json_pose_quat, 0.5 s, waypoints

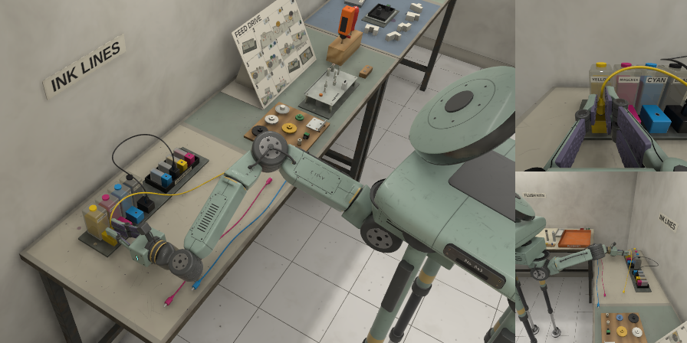R 764 470 66, 98 17 -14, 17 -99 1, 11. Base. Camera -79 922 1192, 45 -56 -70, -74 -67 6
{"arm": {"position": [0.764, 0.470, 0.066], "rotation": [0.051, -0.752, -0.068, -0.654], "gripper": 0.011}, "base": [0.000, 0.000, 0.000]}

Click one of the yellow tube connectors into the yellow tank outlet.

{"arm": {"position": [0.765, 0.470, 0.045], "rotation": [0.052, -0.767, -0.073, -0.635], "gripper": 0.000}}
